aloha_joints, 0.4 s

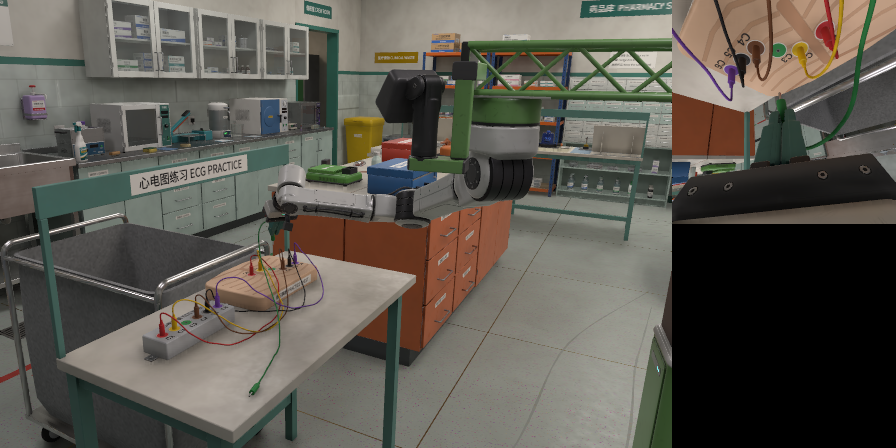R joints 54 64 -79 84 28 -81 68, 994 -273 178, 48 -40 -78, 65 76 1, 5. Torso joints 447. Base. Camera 245 1114 625, 35 -90 -26, -93 -37 1
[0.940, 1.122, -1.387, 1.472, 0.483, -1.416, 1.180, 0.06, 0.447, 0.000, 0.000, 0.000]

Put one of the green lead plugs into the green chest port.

[0.923, 1.033, -1.441, 1.373, 0.378, -1.286, 1.259, 0.00, 0.446, 0.000, 0.000, 0.000]
